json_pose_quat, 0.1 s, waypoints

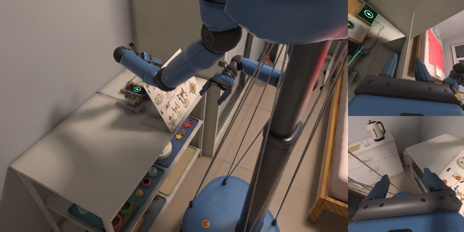R 233 -18 265, 6 91 -41, 100 -6 0, 92. L 597 -38 292, -16 -82 -55, -78 -23 58, 47. Base. Camera -293 862 1054, 48 -57 -67, -77 -64 -1
{"right": {"position": [0.233, -0.018, 0.265], "rotation": [0.372, -0.612, -0.575, -0.396], "gripper": 0.092}, "left": {"position": [0.597, -0.038, 0.292], "rotation": [0.453, 0.772, -0.421, 0.145], "gripper": 0.047}, "base": [0.000, 0.000, 0.000]}

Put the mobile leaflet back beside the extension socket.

{"right": {"position": [0.234, -0.017, 0.265], "rotation": [0.372, -0.612, -0.573, -0.398]}, "left": {"position": [0.607, -0.022, 0.301], "rotation": [0.452, 0.774, -0.419, 0.147], "gripper": 0.062}, "base": [0.000, 0.001, 0.000]}
